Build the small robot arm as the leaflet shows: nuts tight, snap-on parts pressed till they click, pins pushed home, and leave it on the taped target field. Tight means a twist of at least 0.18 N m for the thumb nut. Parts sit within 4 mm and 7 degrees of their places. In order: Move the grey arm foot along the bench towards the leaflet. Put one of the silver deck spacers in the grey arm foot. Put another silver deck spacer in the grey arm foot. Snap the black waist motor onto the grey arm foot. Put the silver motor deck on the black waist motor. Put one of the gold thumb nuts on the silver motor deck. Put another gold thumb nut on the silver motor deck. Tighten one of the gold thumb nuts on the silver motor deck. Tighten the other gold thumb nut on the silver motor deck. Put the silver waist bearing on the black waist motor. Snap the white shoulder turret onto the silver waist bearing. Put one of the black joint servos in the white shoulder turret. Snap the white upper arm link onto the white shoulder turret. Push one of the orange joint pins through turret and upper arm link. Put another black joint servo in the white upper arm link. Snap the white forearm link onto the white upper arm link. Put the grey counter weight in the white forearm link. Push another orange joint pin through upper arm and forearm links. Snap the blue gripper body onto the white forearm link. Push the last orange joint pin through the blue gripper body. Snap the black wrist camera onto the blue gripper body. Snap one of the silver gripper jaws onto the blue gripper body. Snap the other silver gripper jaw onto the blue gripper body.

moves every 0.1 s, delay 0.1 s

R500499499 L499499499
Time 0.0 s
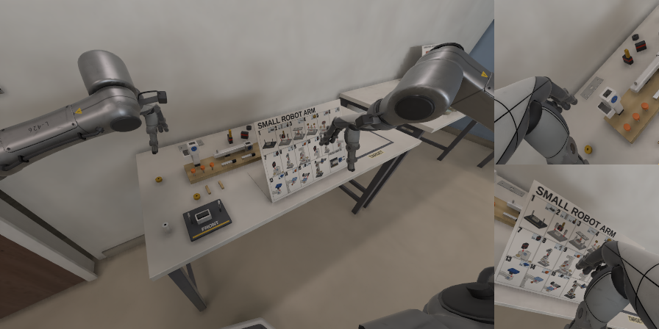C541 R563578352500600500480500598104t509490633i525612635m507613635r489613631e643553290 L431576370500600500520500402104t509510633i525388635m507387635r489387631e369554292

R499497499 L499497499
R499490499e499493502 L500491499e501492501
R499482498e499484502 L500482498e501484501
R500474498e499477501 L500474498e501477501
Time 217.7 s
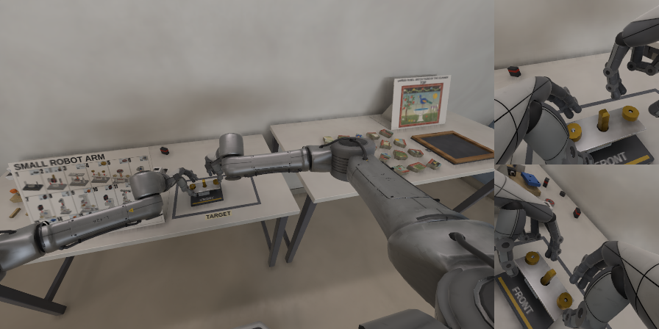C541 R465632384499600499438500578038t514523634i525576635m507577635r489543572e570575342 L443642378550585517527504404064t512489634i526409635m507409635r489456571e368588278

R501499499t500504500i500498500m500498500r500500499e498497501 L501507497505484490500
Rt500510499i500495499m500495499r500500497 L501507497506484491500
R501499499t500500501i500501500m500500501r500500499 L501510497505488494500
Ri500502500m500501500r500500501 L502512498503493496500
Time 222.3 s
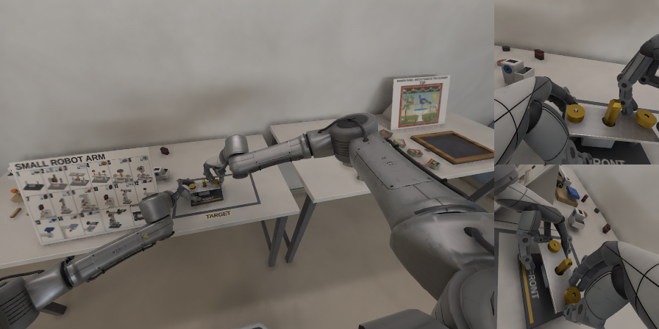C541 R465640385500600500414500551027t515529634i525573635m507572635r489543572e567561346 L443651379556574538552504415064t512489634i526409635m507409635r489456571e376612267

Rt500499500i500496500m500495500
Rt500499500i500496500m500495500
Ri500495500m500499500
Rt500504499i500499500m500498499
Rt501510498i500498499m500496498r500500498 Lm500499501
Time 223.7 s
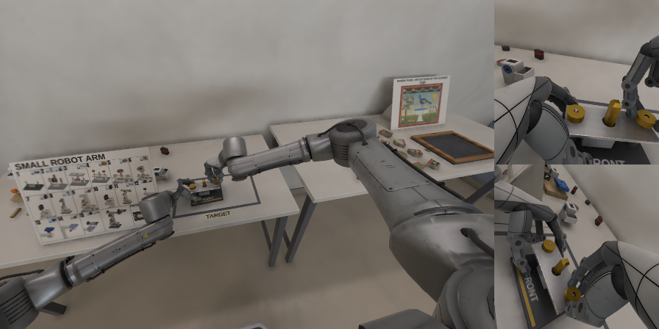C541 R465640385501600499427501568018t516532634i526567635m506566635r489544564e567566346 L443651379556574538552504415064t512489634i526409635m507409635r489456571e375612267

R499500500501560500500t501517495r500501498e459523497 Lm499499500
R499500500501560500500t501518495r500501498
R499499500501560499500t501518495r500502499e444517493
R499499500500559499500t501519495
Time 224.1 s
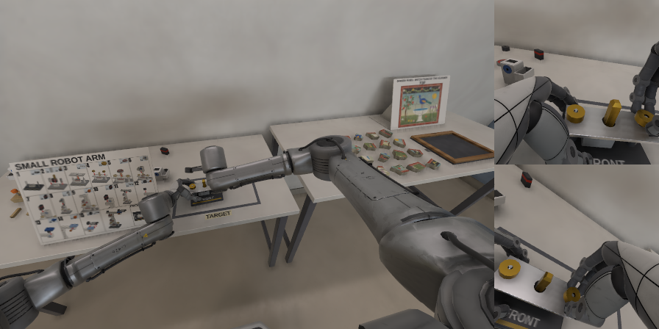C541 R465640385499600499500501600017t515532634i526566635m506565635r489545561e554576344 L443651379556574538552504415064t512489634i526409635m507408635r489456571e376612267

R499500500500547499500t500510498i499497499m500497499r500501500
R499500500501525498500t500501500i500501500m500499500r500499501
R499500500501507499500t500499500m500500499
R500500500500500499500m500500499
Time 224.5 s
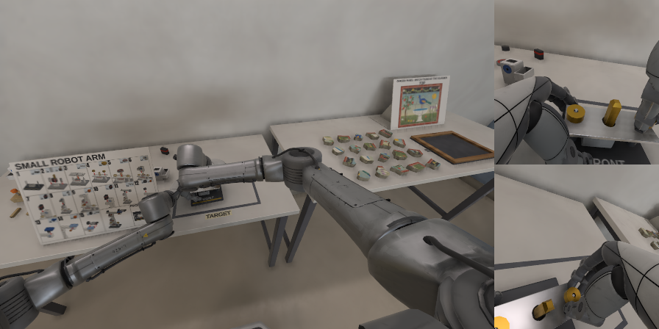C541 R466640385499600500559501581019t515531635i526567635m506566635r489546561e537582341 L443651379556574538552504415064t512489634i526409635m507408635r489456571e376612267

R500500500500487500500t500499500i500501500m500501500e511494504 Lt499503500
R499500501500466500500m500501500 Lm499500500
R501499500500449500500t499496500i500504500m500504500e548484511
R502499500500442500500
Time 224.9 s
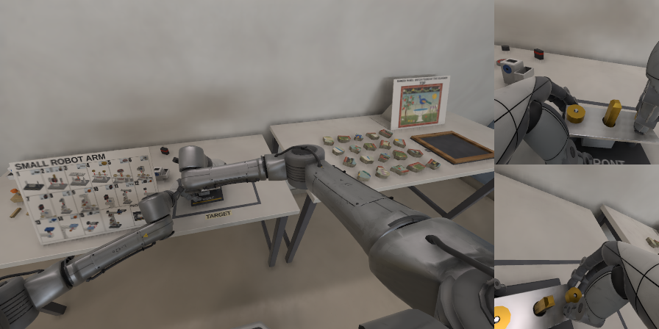C541 R465640385500600500541500591022t515530635i526568635m506568635r489545561e542580342 L443651379556573538552504415064t512489634i526409635m507409635r489456571e376612267

R502499500500441501500t500498500e553482506
R501501499499441501500t500501499m500503500r500499504
R501500499499440501500t501507499i500496500m501497500r500498510e537475503
R502500500499440501500t501507500m501496500
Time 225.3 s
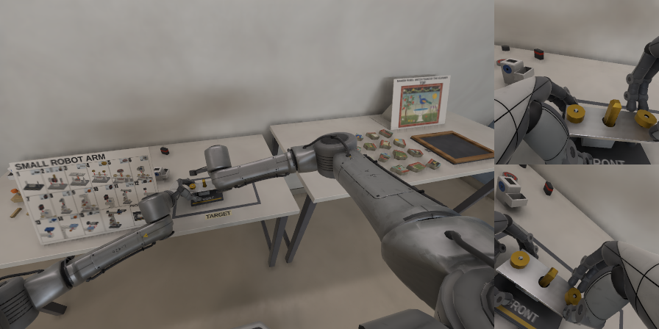C541 R465640385501600500461501592029t515527635i526572635m506571635r489545562e561572345 L443651379556574538552504415064t512489634i526409635m507408635r489456571e376612267

R502498501500453502500i500495500
R501497502500477503500t500499500i500495500
Ri500495500m500501500
R500499500499499501500t501507498i499499499m500498499
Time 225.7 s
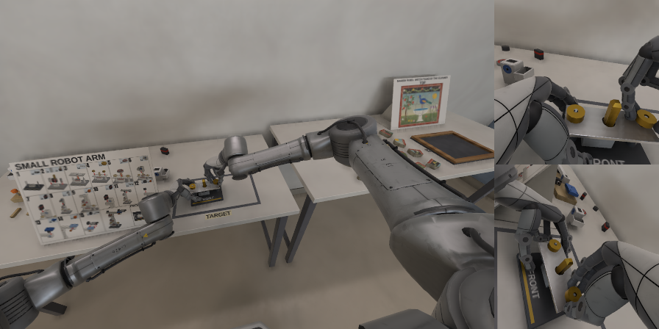C541 R465640385501600501415500552021t515531635i526567636m507568635r489543571e567562346 L443651379556574538552504415064t512489634i526409635m507408635r489456571e376612267

R500500500499512500500t502515496i499497498m500495498r500500497
R501500500499534500500t502516496i499496498m499494498e495525497 Lm499500501
R500500500500552500500t501513497m500496499r500500497
R499499500501559500500t501513497i498494499r500500497e471528497
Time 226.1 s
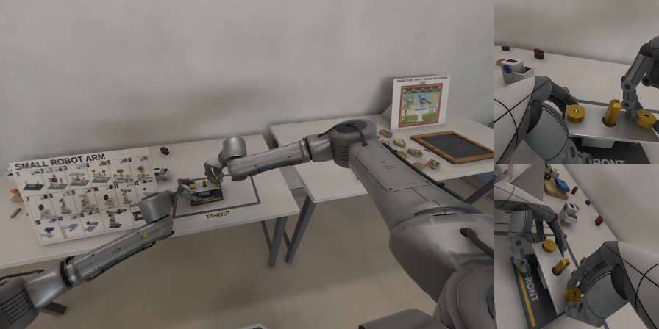C541 R465640385500600499426501568018t516533634i526567635m507567635r489544569e567566345 L443651379556574538552504415064t512489634i526409635m507408635r489456571e375612267

R499499500501560500500t501514496i498493498m500496498r500500497
R499500501501560500500t501516496m499495498r500500497e450518496
R499500501501560499500t502518494i499492497m499494497r500501497
R499499501501559498500t502519494m500495498r500501497
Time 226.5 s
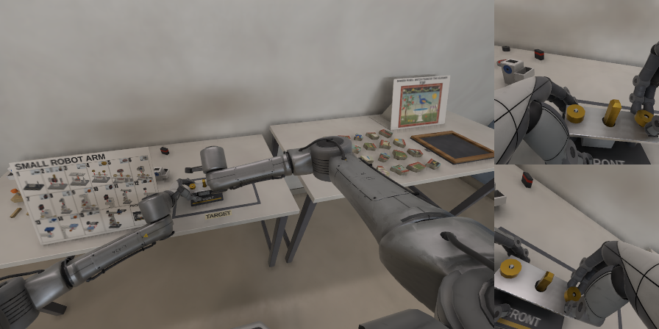C541 R465640385498600499500501600017t516532634i526566635m507566634r489544565e554576344 L443651379556574538552505415064t512489634i526409635m507409636r489456571e376612267

R500499500500547498500t501510497i499497499m500498499r500500499e450510490
R500499500500525499500t500501500i500501500m500501500r500499502
R500499501501507499500t500499500 Lt499503500m499500500
R501499501501500499500t500499500i500501500m500501500
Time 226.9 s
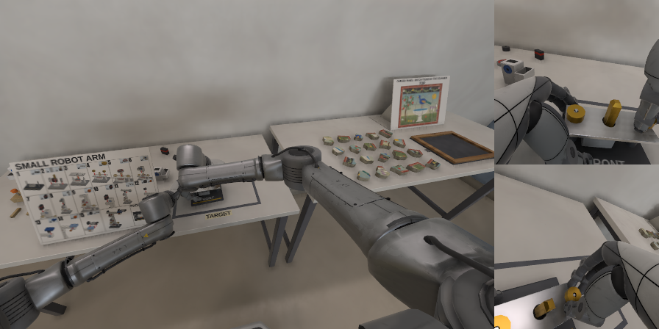C541 R465640385499600499559501581018t516532634i526567635m506567634r489544564e537581341 L443651379556573538552504415064t512490634i526409635m507409636r489456571e376612267

R500500500501487499500t500499500
R500500500500466500500i500502500m500501500
R501500500500449500500t499496500i500504500m500504500e549487510
R502500500500442500500
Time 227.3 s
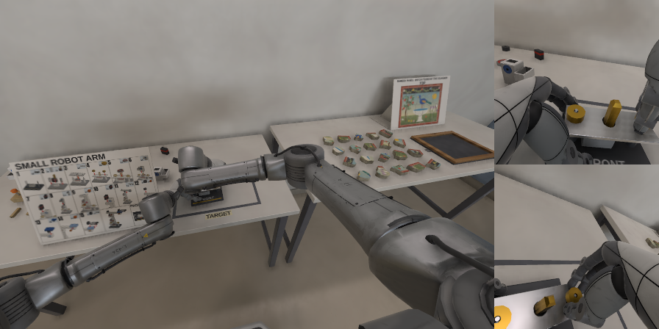C541 R465640385500600500541500591022t515530634i526568635m506569635r489543565e542579342 L443651379556573538552504415064t512490634i526409635m507409635r489456571e376612267

R502499500499441501500e552482506
R502500499499441501500t500500499i500502500r500500502
R502499499499441501500t501506500i500497501m501497501r500500506e537476503
R501500499499441501500
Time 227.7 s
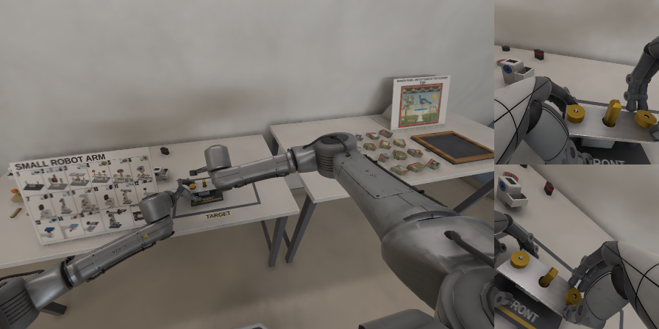C541 R465640385501600500461500592029t515527634i526572635m506572635r489543566e561572345 L443651379556574538552504415064t512490634i526409635m507409635r489456571e376612267

R501498501499454502500i500495500m501496500e510467504
R501497502499477503500t501505500i500494500m500494500
Rt500501500i500493500 Lt499503501
R500500500500499501500i499499499m500498500
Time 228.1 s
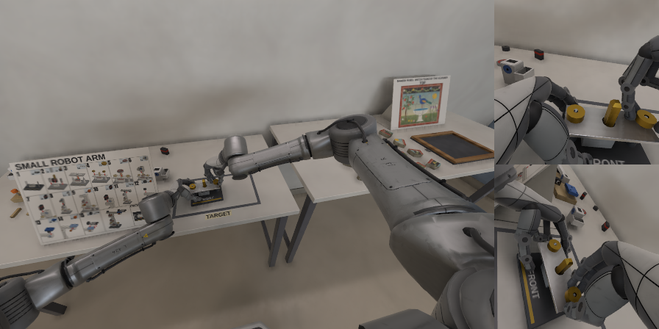C541 R465640385501600500415500552021t515531635i526568636m507568635r489543571e567561346 L443651379556574538552504415064t512490634i526409635m507409635r489456571e376612267

R500501499500512500500t501509498i499495498m500497498r500500499
R501501499499534500500t502517495i498493497m499495497r500500497
R501500500499552500500t502521493i498490497m499492496e486532496 L501509499
R500500500500559500500t502519494r500500497 Lt500499500i499502500m500502500
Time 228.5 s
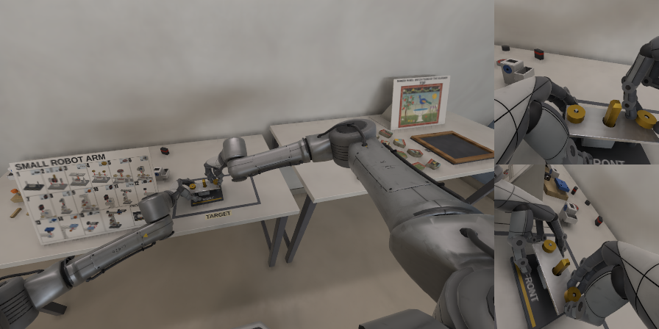C541 R465640385500600499426501568019t515532635i526567636m507567635r489543570e567566345 L443651379556574538552504415064t512489634i526409635m507409635r489456571e376612267

R499499500501560500500t502518495r500500497e460523497 Lt500492499i499505500m500505499r500500498
R499499500501559500500t501518495r500500497 Lt501486499i499507500m500508499r500500497
R499499501501559499500t501518494m500493497r500500497e444517493 Lt501487499i500504500m500506499r500500497
R499499501500559498500t501519494r500501497 Lt500491500i501500500m500501500r500500497
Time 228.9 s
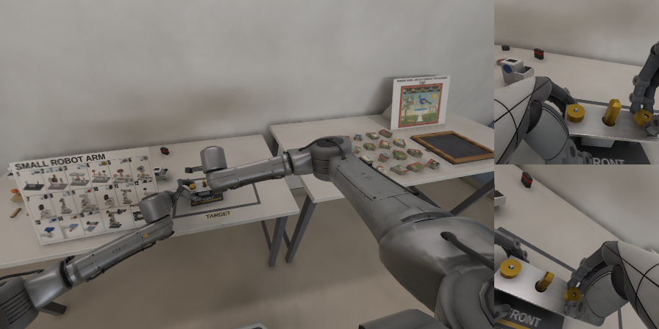C541 R465640385498600499500501600018t516532635i525567636m506566635r489544566e554577344 L443651379556574538552504415058t512488634i525414635m507412635r489456569e376612267

R500499500500547498500t501519494r500501497e449510490 Lt499498500i500497500m499499501r500500497
R500499499501525498500t501520494m500494498r500501497 Lt499503500i500497500m499497501r500500497
R500499500501508499500t501519494i499491497 Lt499504500i500497500r500499497
Rt501519494r500501498 Lt499505500r500499499
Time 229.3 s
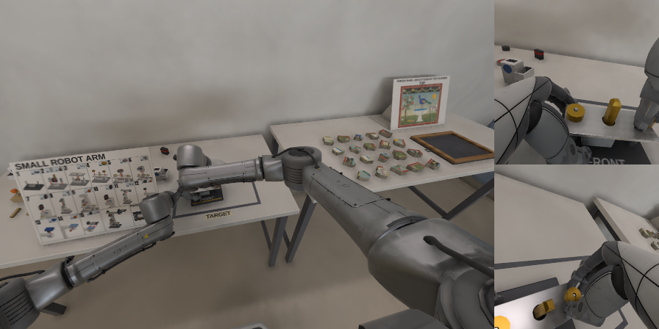C541 R466640385499600500559501581018t516532634i525566636m507566635r489545562e537581341 L443651379556573538552505415051t513481634i525413635m507414634r489456565e376612267

R500499500t501519494 Li500498500m499496501r500499501
Rt500510498i499495499m500497499 Lt499506501r500500503
R500499499t500499500i499500500m500499500r500499501 Lm500495501r500501503
R500499499500499500500i499501500m500501500 Lt499506501i500499500r500501503
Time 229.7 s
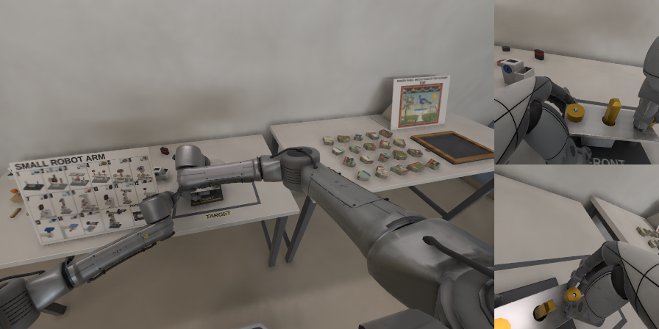C541 R465640385500600500560500580018t516532634i526566636m507566635r489546560e536581341 L443651379556573539552505415053t513482633i525411635m507414634r489455565e376612267

Rt500499500
R500500500500487500500t500499500i500500499m500501500 Lr500500502
R500500500500466500500t500499500i500501500e532491508 Lt499506500
R501500500500449500500t499496499i500505499m500505499 Lm499498501
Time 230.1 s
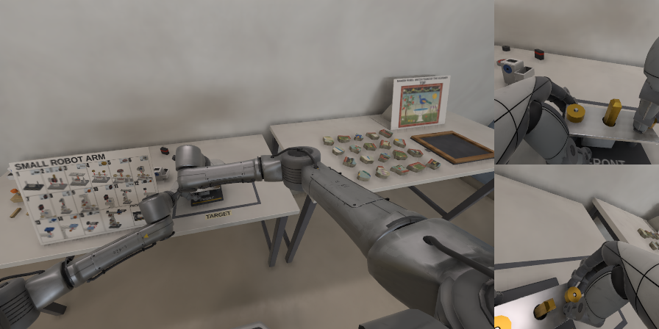C541 R465640385500600500554500584022t515531635i525569636m507568636r489544562e538581341 L443651379556573538552505415055t513482634i525410635m508411635r489456569e376612267

R502499499500443500500t500497500i500506500m500506499r500499505e554482509
R502499499500441501500i500504500r500499506
R502499500499441501500i500501500m500501500r500499506e546480504 Lt499506501
R502500500499441501500t501505500i500496500m500496500r500500506
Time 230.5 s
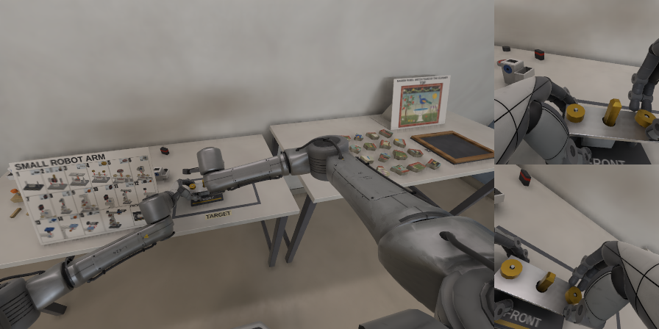C541 R465640384501600501481500598030t515527634i525574636m507574635r489543566e557574345 L443651379556573539553505415055t513482633i525410635m507411635r489456569e376613266

R501500499499440501500t501507500i500494500e523468504
R501498500499454502500m500496500 Lr500500501
R500497502499477503500t501505500i500494500m500501500
R500498501499493502500t500500499i500494500m500501500
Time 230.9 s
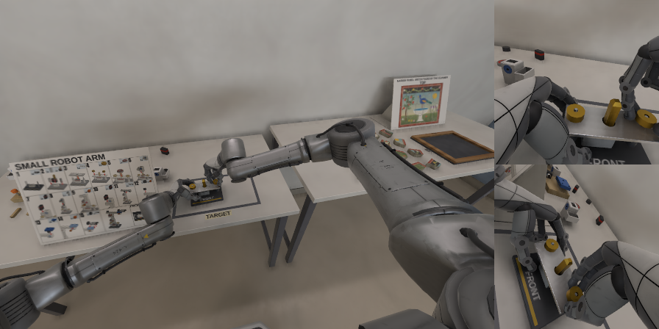C541 R465640384502600501418501557021t516532635i526569636m507571635r489543571e567563346 L443651379556574539552505415055t513482634i525410635m507412635r489456570e376612266

Ri500496499
R501500500500512500500t501509497m500496499r500500499
R501500500500535500500t502516496i499494497m500493498r500500497
R501500500500552500500t502520495i498492497m500491497e486532496
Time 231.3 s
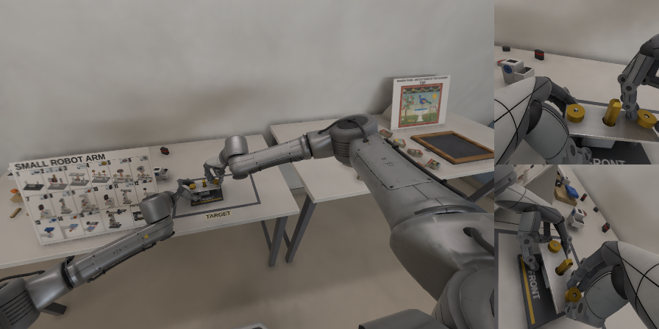C541 R465640384500600500417500556021t515532634i526567636m507571635r489543571e567563346 L443651379556573539552505415055t513482634i525410635m507412635r489456570e376612266

R500499501500558500500t502517496i498490497r500500497
R499499501501559500500t501516496r500500497e460523497
R500499501501560499500t501517495r500500497
R500499501501560499500t502517494m499494498r500500497e444517493
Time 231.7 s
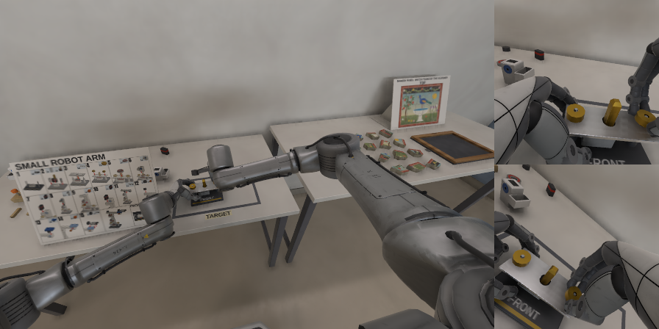C541 R465640384499600499480501598017t516534634i526566635m507568635r489543567e558574344 L443651379556573539552505415055t513482634i525410635m507411635r489456570e376612267

R501499501501560499500t502518494r500501497
R501499500501547498500t501509498i499496499m500497499r500500499
R501500500500524498500t500501500i500501500m501500500r500500502
Rt500499500m501501500
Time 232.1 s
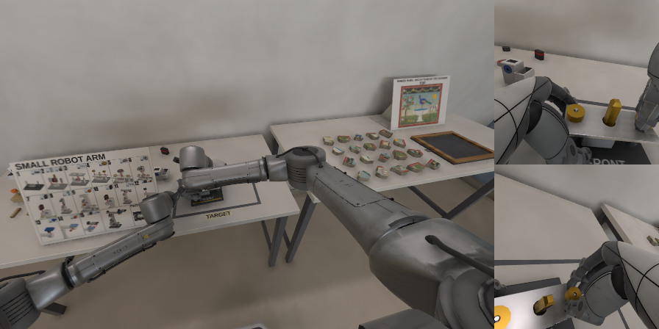C541 R465640384499600500555501584017t516534634i526566636m506568635r489544564e538582341 L443651379556573539552505415055t513482634i525410635m507412635r489456570e377612267

R502499500500499499500i500501500m500501500
R501500500500487499500t500500499i500501500m500502500e512493504
R501500500501466500500i500501500
R501500500500449500500t499496500i500505500m500505500e548484511
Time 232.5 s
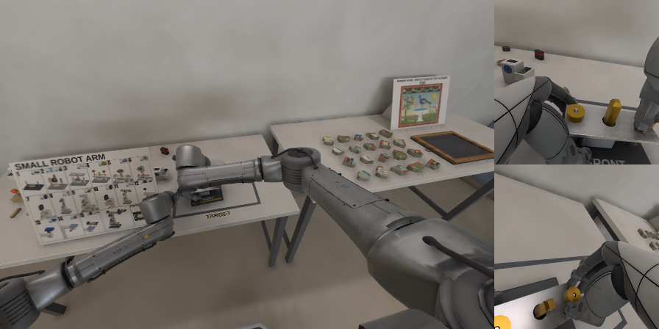C541 R465640384500600500554500584021t515531634i527568636m507570635r489544566e538581341 L443651379556573539552505415055t513482634i525410635m507412635r489456570e376612267

R502500499500442500500t499495500r500500502
R501499499500441501500i499504500r500500504e552482506
R501500499499440501500t500499500m500500501
R501499500499440501500t501506500i499494500m500497501r500500503e537476503
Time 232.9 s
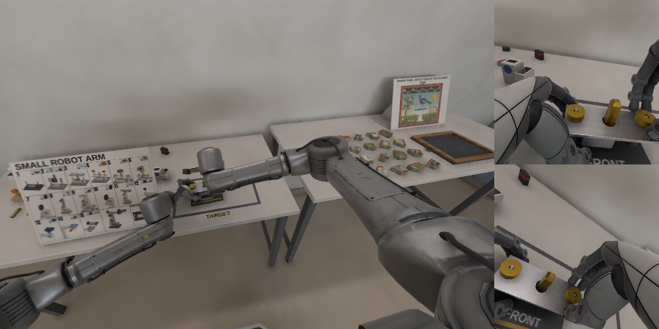C541 R465640384501600501482500598030t515527634i526573636m507574635r489544568e557574345 L443651379556573539552505415055t513482634i525410635m507411635r489456570e376612267

R501499499499440501500m500496500
R501498500499453502500t501506500i500494500m500494500
R501497501499476503500t501504500i500498500m500494500
Rt500499500m500495500
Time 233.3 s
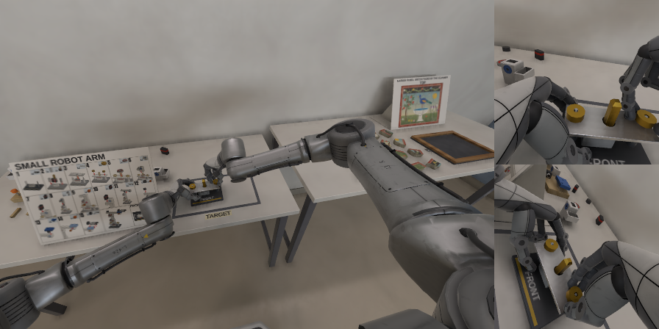C541 R465640384502600500417501556022t515532634i526568636m507570635r489544571e567563346 L443651379556573539552505415055t513482634i525410635m507411635r489456570e376612267

hold
R500500499500512500500t501508498i499493498m500497498r500500499
R500500499500534500500t501515496i499491497m499494497r500500497e495524497
R500500499500552500500t502519494i498489496m499491496
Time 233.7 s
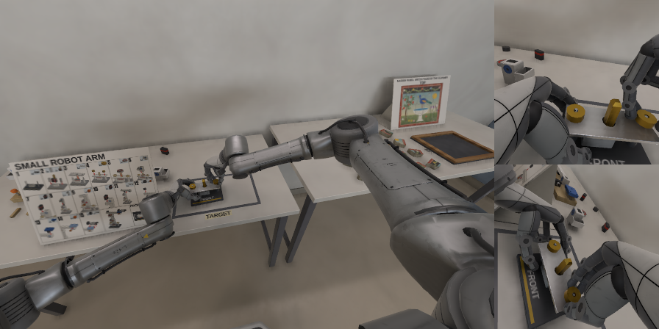C541 R465640384500600500417500556020t515531634i526568636m507568636r489544571e568563346 L443651379556573539552505415055t513482634i525410635m507412635r489456570e376612266

R500500499500559501500t501517495r500500497e471529497
R500500500501560500500t501517495i498489497r500500497
R500499500501560499500t501516495r500500497e450519496
R500499500500560499500t501517495m500493497r500500497
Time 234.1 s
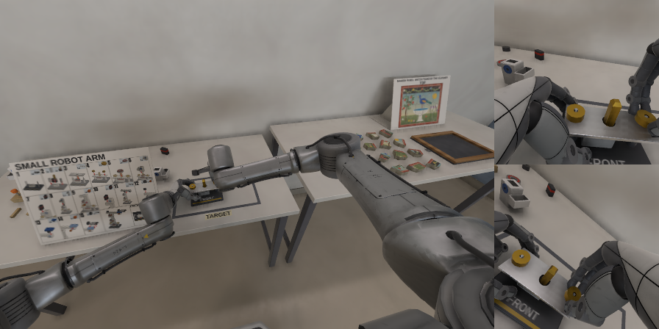C541 R465640384499600499479501598017t516533634i526567636m506566635r489544567e559574344 L443651379556574539552505415055t513482634i525410635m507411635r489456570e376612267

R500499500500559499500t501517495r500501497
R500499499501547498500t501509498i499495499m500497499r500500499e450511489
R500500499501524498500t500501500i500501500m500501500r500500502
Rt500500499i500501500
